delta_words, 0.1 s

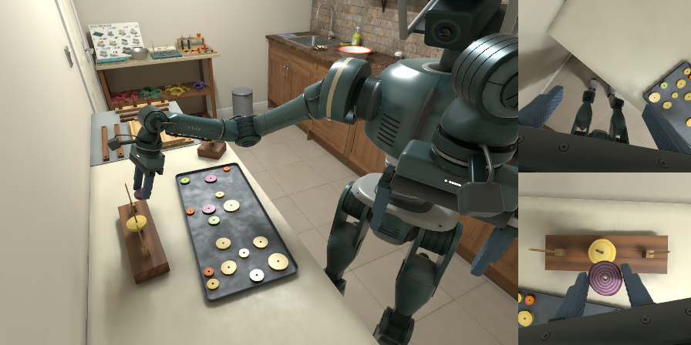R -331 516 648, -27 93 -25, -67 0 74, 45. L 211 286 257, 0 100 0, -80 0 60, 110. Base. Camera 690, 0 57 82, 100 0 0

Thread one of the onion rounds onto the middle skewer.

R left 19 up 15 near 24 tipaway 0 close 2 L right 0 B500500500
